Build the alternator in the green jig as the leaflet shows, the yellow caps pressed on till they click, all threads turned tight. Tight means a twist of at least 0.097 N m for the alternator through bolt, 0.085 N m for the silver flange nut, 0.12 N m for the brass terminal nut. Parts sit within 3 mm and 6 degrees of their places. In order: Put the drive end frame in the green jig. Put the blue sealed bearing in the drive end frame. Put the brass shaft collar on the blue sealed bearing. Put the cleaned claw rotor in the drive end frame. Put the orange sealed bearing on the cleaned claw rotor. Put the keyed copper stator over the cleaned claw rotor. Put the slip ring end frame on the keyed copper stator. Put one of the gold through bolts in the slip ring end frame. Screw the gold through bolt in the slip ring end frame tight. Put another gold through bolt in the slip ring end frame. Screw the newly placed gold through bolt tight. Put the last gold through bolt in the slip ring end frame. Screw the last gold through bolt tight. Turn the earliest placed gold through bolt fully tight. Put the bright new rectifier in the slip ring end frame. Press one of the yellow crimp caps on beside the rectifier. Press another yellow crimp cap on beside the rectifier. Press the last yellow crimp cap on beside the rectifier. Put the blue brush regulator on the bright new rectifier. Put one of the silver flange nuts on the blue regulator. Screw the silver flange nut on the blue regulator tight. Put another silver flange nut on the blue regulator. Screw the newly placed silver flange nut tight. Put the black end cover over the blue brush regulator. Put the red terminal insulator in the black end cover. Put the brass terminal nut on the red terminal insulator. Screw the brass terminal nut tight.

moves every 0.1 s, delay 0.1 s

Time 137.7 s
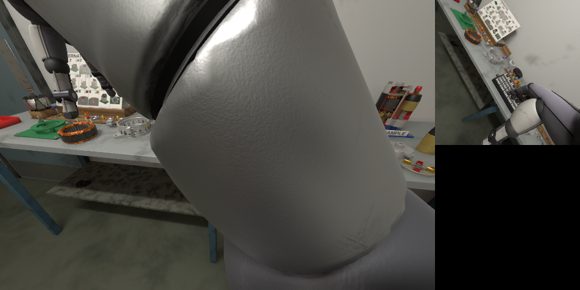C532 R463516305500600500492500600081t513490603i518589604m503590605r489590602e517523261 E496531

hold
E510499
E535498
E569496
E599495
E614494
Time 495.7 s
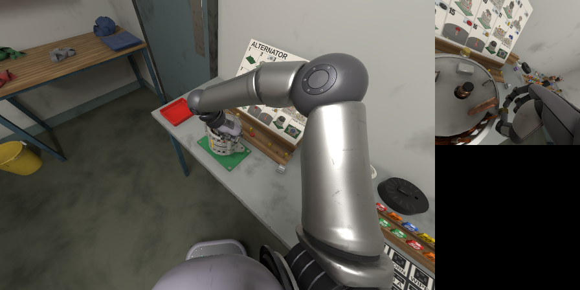C555 R516617338500600500600500493003t513526590i518547592m505536556r492534551e543537300 E494554

R500499500500431500500t500496500i499504500e531482484
R500499499500428500500t500496500i500504500
R499499499500431499500t500497500e543488483
R499499498500450499500t500498500
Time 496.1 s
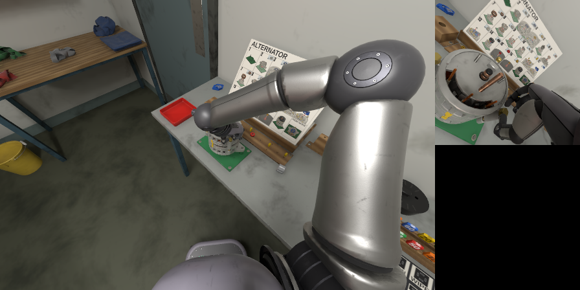C555 R517617338500600500578500562009t513522590i516552592m505536557r492534551e551531295 E494554

R499499498500472499500t500501500i499503500m500500501r500500501
R499499499500489500500t501503500m500500503r500500502
Rm500500504r500500503
hold
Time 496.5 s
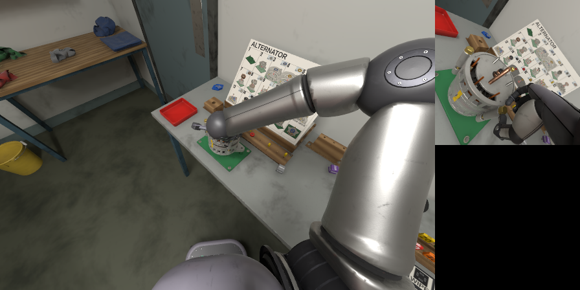C555 R516617338501600500553500585010t514523590i515555592m505536559r492534553e560529292 E494554

Rm500500502r500500502
R499500500500498500500
R498500500500493500500m500500501
R498500500500490500500t500504500i500495499
hold
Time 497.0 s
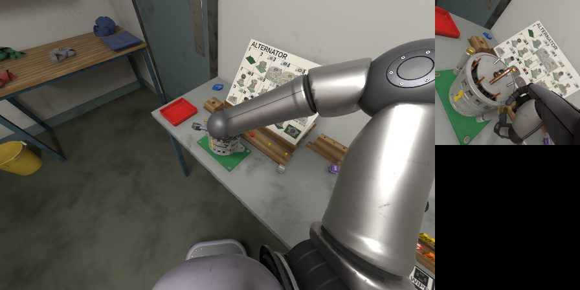C555 R516618338500600500550500586009t514524590i515555592m505536562r492534555e560529292 E494554

Rt500504500i500495500
Rt500498500i500495500
Ri500495500
Rt500498500i500499500
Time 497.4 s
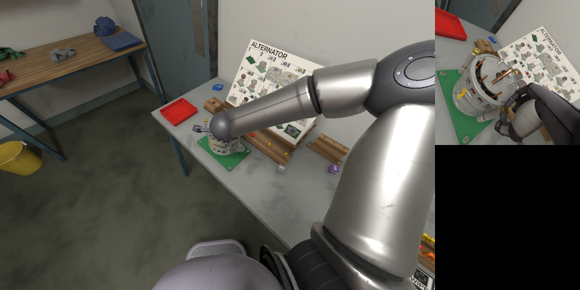C555 R516618338500600500544500590004t514526591i515550592m505536562r492534555e562529291 E494554

Rt502514493i503488492m500500499r500500499
Rt504526483i506479481m500500497r500500498
Rt506532475i508474472
Rm500500497r500500498
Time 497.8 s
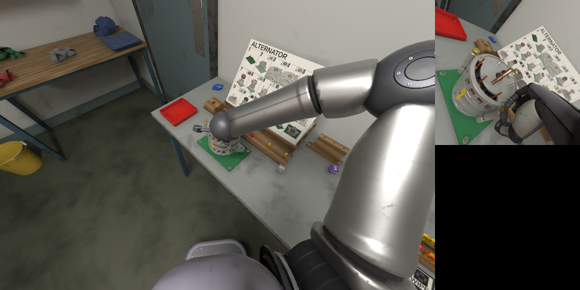C555 R516618338500600500544500590003t514526590i515548591m505536561r492534554e562529291 E494554

R499499499500504500500t506532473i508472470m500500497r500500498
R499499500500511500500r500500498
R499500501500518500500i509470469m500500497r500500498
R499500501500522500500
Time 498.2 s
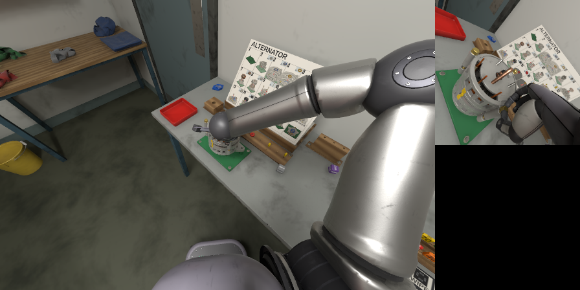C555 R516617338500600500547500588002t514529590i515550592m505536557r492534552e561529292 E494554

R499500501500523500500i508470468m500500497r500500498e485504507
R500500501500524500500
R500500501500524500500m500501498r500500498
R500500501500524500500
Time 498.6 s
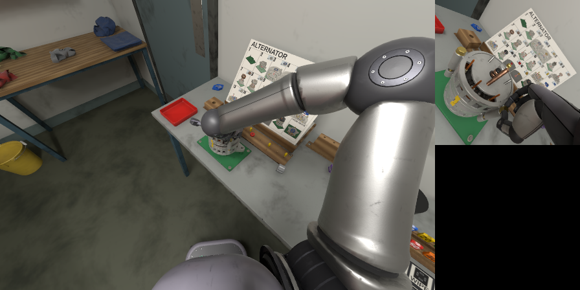C555 R516617338500600500567500574001t514529590i515550592m505536554r492534550e556530294 E494554

R500500501500524500500
R500500501500524500500m500501499r499501499e487506507
R500500501500524500500
R500500501500524500500
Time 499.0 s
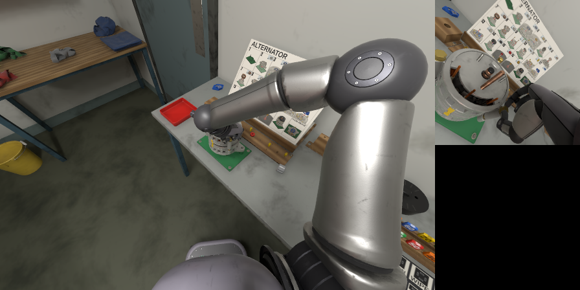C555 R516617338500600500584500554002t514529590i516550592m505537553r492534548e551531295 E494554

R500500501500525500500
R500500501501525500500r500501499
R500500501501525500500e491508507
R500500501500524500500
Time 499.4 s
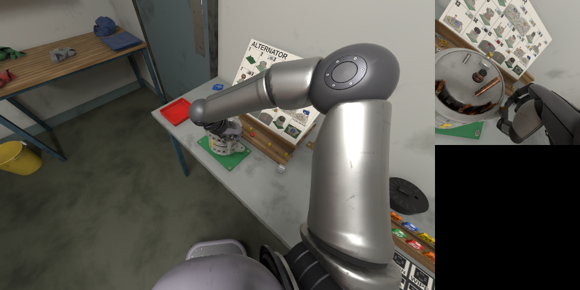C555 R516617338500600500595500530002t514529590i516550592m505538552r491535548e547533297 E494554

R500500501500524501500
R500500501500524501500
R500500501500525500500
R500500501500525500500e495510506
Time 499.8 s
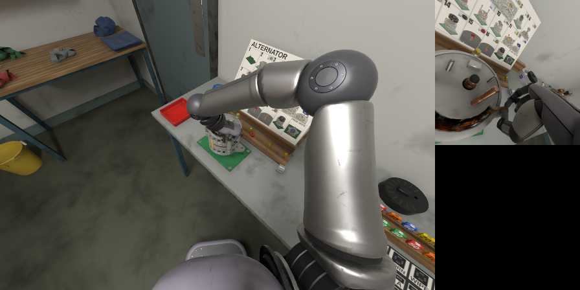C555 R516618338500600500600500504002t513530590i515550592m505538552r491536547e544535299 E494554

R500500501500521500500
hold
R501500501
hold
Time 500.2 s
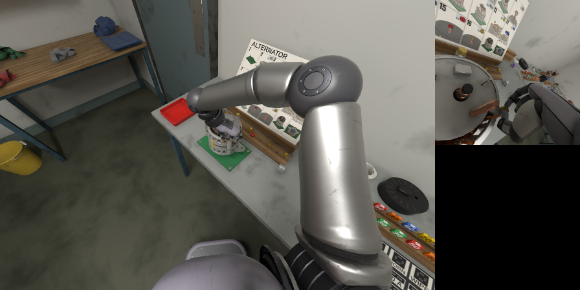C555 R516617338500600500598500481002t513530590i515551592m505538552r491536547e543538301 E494554

hold
Rt504517489i504480487
Rt501500500i500499500
Rt500499500i500502500
R500500501t500498500i500504500
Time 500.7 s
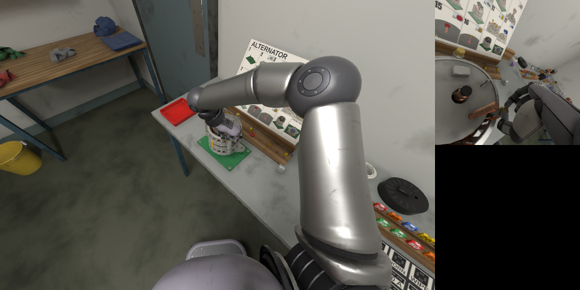C555 R516617338500600500598500480003t512529591i515550592m505538552r491536547e543538301 E494554

Rt501497500i500505500
Rt501494500i499505500m500499502r500499502
Rt502495499i500502499m500500505r500499504
Rt501497499i499500499m500500506r500498505
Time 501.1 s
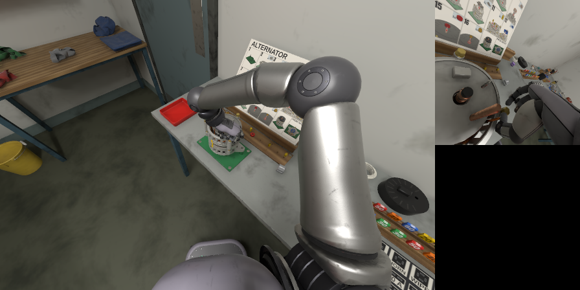C555 R516617338500600500598500480010t513524591i515556592m505537553r491535548e543538300 E494554

Rt501500500m500500505r500499505
Rm500500504r500499505
R500499499500488500500t500501500m500499504
R500499499500467500500t500501500e509489493
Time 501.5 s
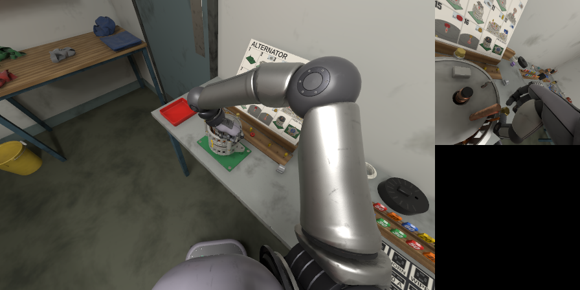C555 R516617338500600500598500480011t514523590i514555591m505537560r491534554e543538300 E494554

R500499499500446500500
R500499499500433500500e527480485
R500499499500428499500
R499499499500427499500e543486482
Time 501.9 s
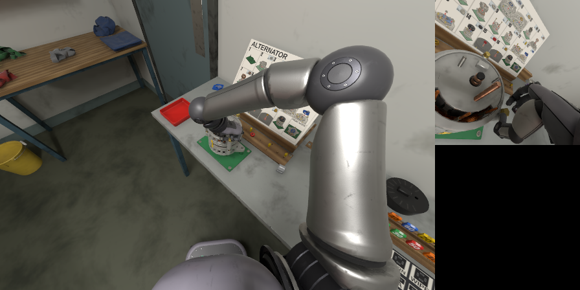C555 R516618338500600500594500535010t514523590i514555591m505536562r491533555e547534297 E494554

R499499498500439499500
R499499498500461500500
hold
hold
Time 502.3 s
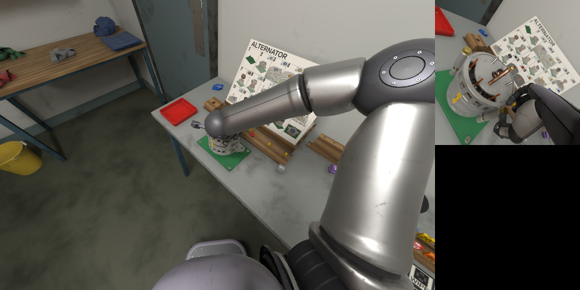C555 R516617338500600500555500584010t514523590i514555591m505536562r491533555e558530293 E494554

R498500500
hold
R499500499500500500500t500504500i500496500
R499500499500499500500i500495500
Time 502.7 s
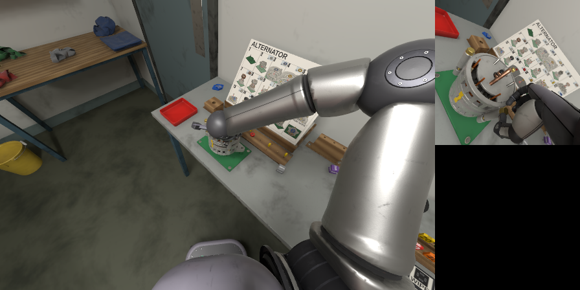C555 R516617338500600500553500585010t514524590i514555591m505536562r491533555e560530292 E494554

Rt500504500
R499499499500505499500t500498500i500495500
R500499500500513500500i500495500
R499499500500520500500i500495500
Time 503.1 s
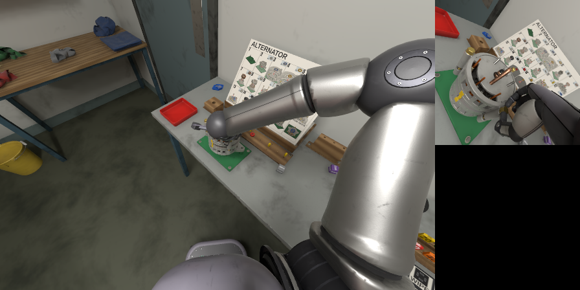C555 R516617338500600500554500584005t514525591i515550592m505536562r491533555e560530292 E494554

R499500499500523500500t501506497i501494496
R498500499500525500500t503521489i504483487m500500498r500501498e483504508
R499500498500525500500t505530478i507476475m500500497r500500497
R499499499500525500500t506532475i508473471
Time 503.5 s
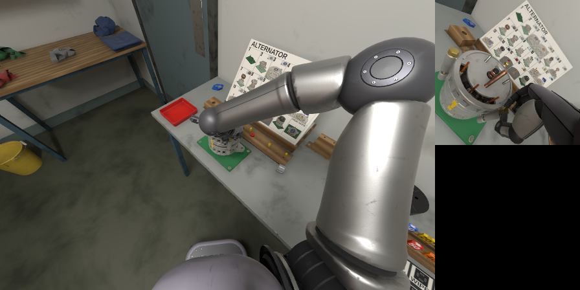C555 R516618338500600500574500568004t514526590i515548592m505537561r491534554e555530293 E494554

R499499499500525500500t507533473i508472469m500500497r500500498
R500499499500525499500m500500497r500500498
R500500499500525499500i508470468r500500498e488508507
R501500499500525500500m500500497r500500498
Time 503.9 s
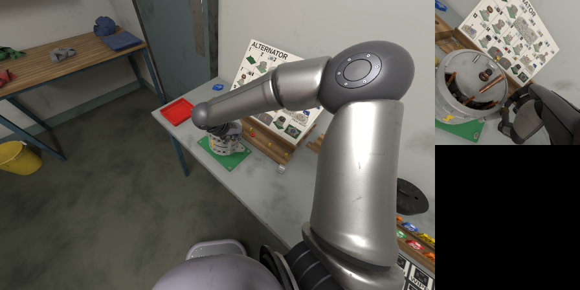C555 R516618338500600500589500545002t510529590i516550592m505537557r491534551e550532296 E494554

R501500498501525500500
R501500498501525500500m500500498r500501498
R501500498500525500500
R501500497500525500500m500501498r500501498e493509506
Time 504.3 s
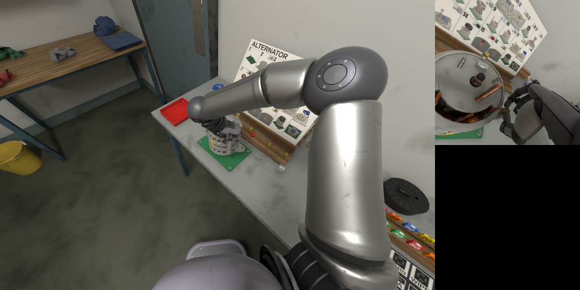C555 R516617338500600500598499519001t507529590i516550592m505537555r491534549e546534297 E494554

R501500497500525500500
R501499497500525500500
R501499496500523500500t515529473r500501499
R502499494500517500500t513530472i507471471
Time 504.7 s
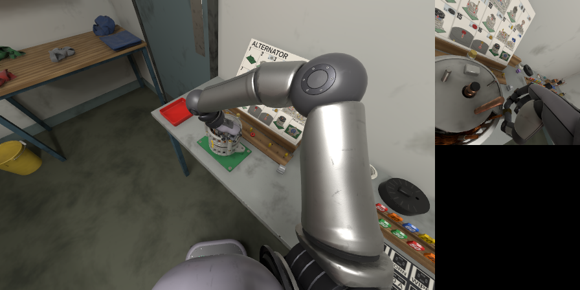C555 R515618338500600500600500491000t511536588i519531578m505538553r491535548e543536299 E494554

Rt509527475i499496511r500501499
Rt506522481i496505525
Rt499489510i493523526m500499503r500499503
Rm500499506r500498505
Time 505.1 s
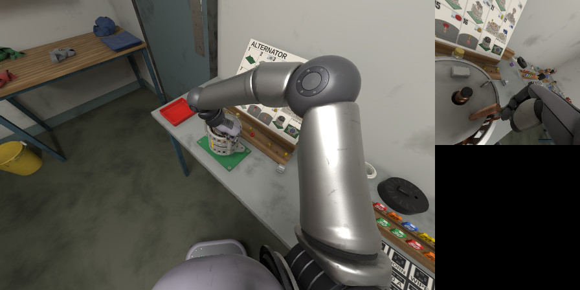C555 R516617338500600500598500479000t514552582i521518576m505538553r491536547e541538300 E494554

Rt502486508m500499507r500498506
Rt504489505m500500506r500499505
R500499499500500500500i496517512
Rm500500503r500500502
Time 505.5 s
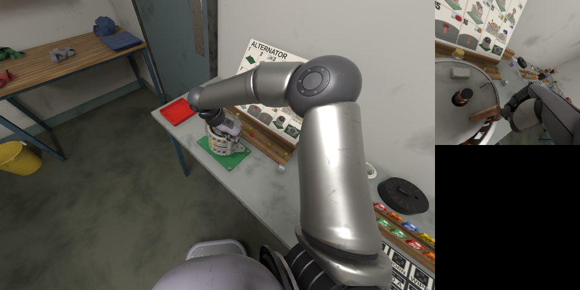C555 R516617338500600500598500479000t510547586i520526580m505536560r491534553e542538300 E494554

hold
R498500500t504490504i497516511r500500501
hold
Ri497516511
Rt504489505i498516511
hold
R499500500
Rt503489504i499516510
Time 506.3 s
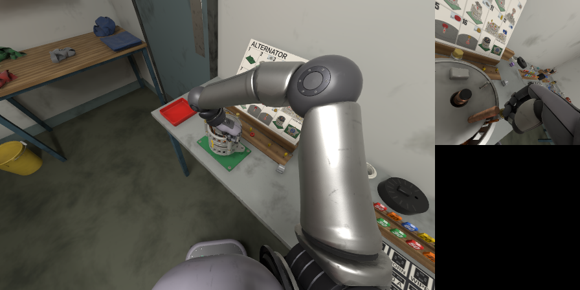C555 R517617338501600500598499479000t510546587i518528580m505536561r491534555e542537300 E494554

R498500500
hold
Rt504490504
Rt503490504i500513509
Rt503487504i500515508
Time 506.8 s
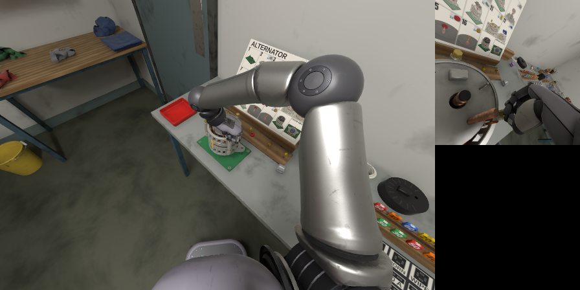C555 R517617338501600500598499479000t509545588i518531581m505536561r491534555e542537300 E494554

Rt502482505i500520510
Rt502478505i500520506
Rt502478506i500518505
Rt501480506
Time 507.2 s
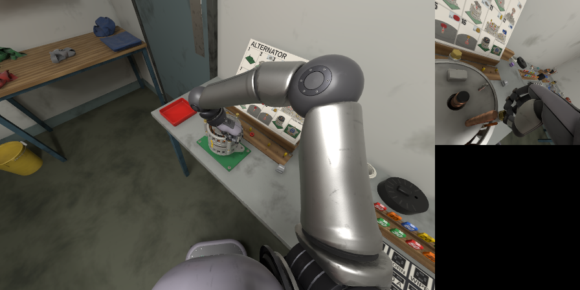C555 R517617338501600500598499479000t510540587i518546588m505536562r491534555e542537300 E494554

Rt503480505i499504500
Rt504479505i499501501
R492499502t505477505i499500501
R497494503500492499500t504484503i499499501
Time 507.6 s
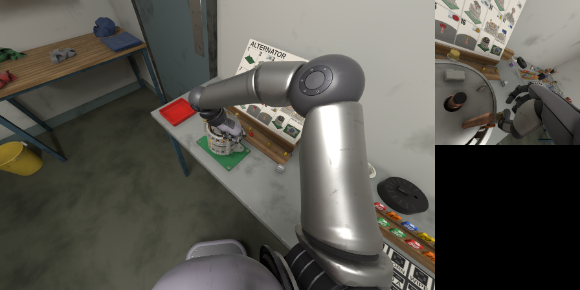C555 R516617338500600501598500479006t513528589i517557590m505536562r491534555e542537300 E494554

R502485506500483500500t501494501i498500500
R504479508500473500500t499513495i500491495m500500499r500500499
R503480510500466500500t497505499i499500500m500500501r500500501e514485489
R502484512500462500500t499505499i499501501e518487490
